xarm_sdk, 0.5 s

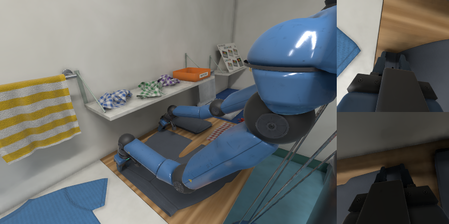R 819 -164 800, 58 0 -82, -1 -100 0, 40. L 702 256 799, 42 0 -91, 0 -100 0, 39. Base. Camera 40 558 1408, 63 -66 -41, -74 -67 -6
right.set_servo_cartesian([818.7, -164.3, 800.2, -179.7, -35.2, -0.6])
right.set_gripper_position(361)
left.set_servo_cartesian([701.7, 255.8, 799.5, -179.7, -25.0, -0.3])
left.set_gripper_position(353)
base.move(0.0, 0.0, 0.0)

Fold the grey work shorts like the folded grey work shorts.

right.set_servo_cartesian([817.8, -160.3, 794.9, -179.6, -35.0, -0.2])
right.set_gripper_position(187)
left.set_servo_cartesian([702.5, 251.8, 796.3, -179.8, -24.8, -0.3])
left.set_gripper_position(203)
